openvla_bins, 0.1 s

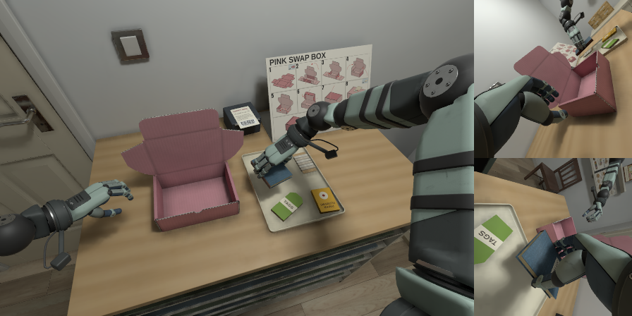R 102 29 676, -12 48 87, -87 37 -32, 72, tips 13 0 105, 18 85 106, 3 84 105, -10 80 102. L -278 111 566, 32 29 90, -56 83 -7, 28, tips 12 -19 105, 18 -60 105, 3 -60 105, -10 -60 102. Base. Head -14 49. Camera 638, 0 -66 -75

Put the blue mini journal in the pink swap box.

111 132 124 128 132 132 180 127 128 128 128 128 128 129 127 128 128 128 128 128 128 128 128 128 128 89 128 128 128 128 128 128 128 128 128 128 128 128 128 128 128 128 128
